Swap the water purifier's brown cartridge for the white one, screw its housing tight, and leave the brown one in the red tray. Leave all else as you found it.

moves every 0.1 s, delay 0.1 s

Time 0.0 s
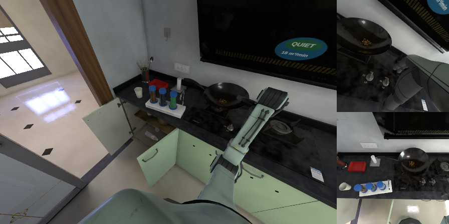C544 R617621354500600500575500567115t519487648i527625649m505626650r484626645e565634293

hold
R500498500
R500491500e500491500
R500483500e499483500
R500477500e500478500
R499474499e502476502
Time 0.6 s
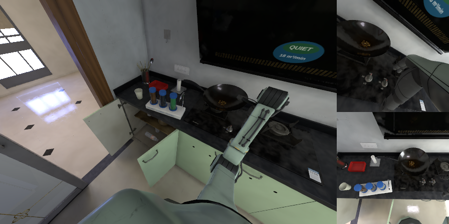C544 R617621354500600500575500567115t519487648i527625649m505626650r484626645e565635293

R500476500e501478501
R500480500e500480500
R500481500e500481500
R500481500e500481500
R500481500e500481500
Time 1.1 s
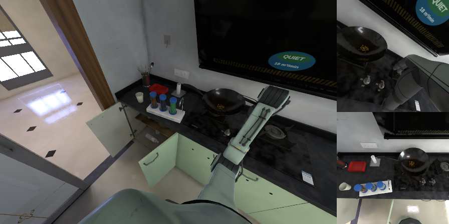C544 R617619354500600500575500567115t519487648i527625649m505626650r484626645e565634294

R500485500e498484498
R500493500e498490497
hold
hold
hold
